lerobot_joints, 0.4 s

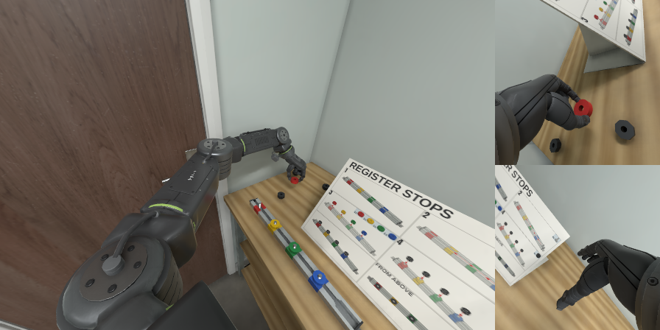R joints 155 75 -126 125 -89 78 -132, 436 -296 311, 0 0 -100, 100 0 0, 81, tips 13 -10 103, 18 89 104, 3 90 105, -11 90 102, -24 88 86. L joints 87 43 -95 48 127 -65 -66, 645 309 96, 0 0 -100, -48 88 0, 16, tips 13 -18 104, 13 -57 106, 6 -37 54, -8 -33 50, -18 -33 45. Torso joints 682. Base. Camera 116 62 550, 58 59 -57, 71 -70 0
{"right_j1.pos": 154.9, "right_j2.pos": 74.6, "right_j3.pos": -126.5, "right_j4.pos": 124.7, "right_j5.pos": -89.4, "right_j6.pos": 78.2, "right_j7.pos": -132.2, "right_grip.pos": 100, "right_thumb_x.pos": 12.6, "right_thumb_y.pos": -10.4, "right_thumb_z.pos": 103.3, "right_index_x.pos": 17.7, "right_index_y.pos": 89.0, "right_index_z.pos": 104.3, "right_middle_x.pos": 3.3, "right_middle_y.pos": 89.6, "right_middle_z.pos": 105.3, "right_ring_x.pos": -10.5, "right_ring_y.pos": 89.9, "right_ring_z.pos": 102.2, "right_little_x.pos": -23.7, "right_little_y.pos": 87.8, "right_little_z.pos": 85.8, "left_j1.pos": 87.2, "left_j2.pos": 42.6, "left_j3.pos": -95.3, "left_j4.pos": 47.8, "left_j5.pos": 126.7, "left_j6.pos": -64.6, "left_j7.pos": -65.8, "left_grip.pos": 20, "left_thumb_x.pos": 12.7, "left_thumb_y.pos": -18.3, "left_thumb_z.pos": 104.5, "left_index_x.pos": 12.9, "left_index_y.pos": -57.3, "left_index_z.pos": 105.7, "left_middle_x.pos": 5.7, "left_middle_y.pos": -36.8, "left_middle_z.pos": 54.4, "left_ring_x.pos": -8.0, "left_ring_y.pos": -33.3, "left_ring_z.pos": 49.5, "left_little_x.pos": -17.6, "left_little_y.pos": -32.7, "left_little_z.pos": 44.9, "t1.pos": 681.6, "forward.pos": 0.0, "left.pos": 0.0, "turn_left.pos": 0.0}

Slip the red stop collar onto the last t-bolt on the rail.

{"right_j1.pos": 154.9, "right_j2.pos": 74.4, "right_j3.pos": -126.4, "right_j4.pos": 124.5, "right_j5.pos": -89.2, "right_j6.pos": 78.2, "right_j7.pos": -132.3, "right_grip.pos": 100, "right_thumb_x.pos": 12.5, "right_thumb_y.pos": -10.3, "right_thumb_z.pos": 103.3, "right_index_x.pos": 17.8, "right_index_y.pos": 89.0, "right_index_z.pos": 104.3, "right_middle_x.pos": 3.3, "right_middle_y.pos": 89.6, "right_middle_z.pos": 105.3, "right_ring_x.pos": -10.6, "right_ring_y.pos": 89.9, "right_ring_z.pos": 102.2, "right_little_x.pos": -23.7, "right_little_y.pos": 87.8, "right_little_z.pos": 85.8, "left_j1.pos": 89.3, "left_j2.pos": 60.0, "left_j3.pos": -97.2, "left_j4.pos": 72.4, "left_j5.pos": 128.7, "left_j6.pos": -72.3, "left_j7.pos": -78.8, "left_grip.pos": 2, "left_thumb_x.pos": 13.7, "left_thumb_y.pos": -31.6, "left_thumb_z.pos": 101.7, "left_index_x.pos": 14.1, "left_index_y.pos": -44.1, "left_index_z.pos": 102.5, "left_middle_x.pos": 5.7, "left_middle_y.pos": -37.3, "left_middle_z.pos": 53.6, "left_ring_x.pos": -8.0, "left_ring_y.pos": -34.3, "left_ring_z.pos": 47.9, "left_little_x.pos": -17.5, "left_little_y.pos": -33.7, "left_little_z.pos": 44.1, "t1.pos": 680.2, "forward.pos": 0.0, "left.pos": 0.0, "turn_left.pos": 0.0}
